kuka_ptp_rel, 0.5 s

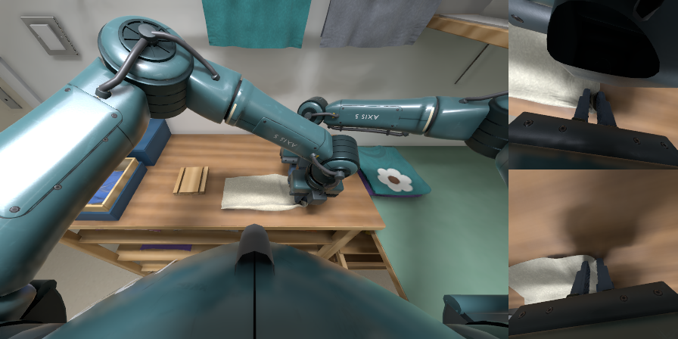R joints 93 34 -105 95 -75 79 58, 435 -123 15, -21 8 -97, 0 -100 -8, 14. L joints 107 -17 -115 87 -83 68 -80, 368 -134 15, 21 7 -98, 0 -100 -7, 14. Torso joints 319. Base. Head 0 48. Camera 107 0 426, 67 0 -74, 0 -100 0

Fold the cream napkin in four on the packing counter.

R: PTP_REL {A1 -0.42, A2 -0.18, A3 0.40, A4 -0.30, A5 0.37, A6 -0.55, A7 -0.27}
R: GRIP(7.0)
L: PTP_REL {A1 0.12, A2 -0.09, A3 -0.32, A4 0.14, A5 0.11, A6 0.65, A7 -0.10}
L: GRIP(6.4)
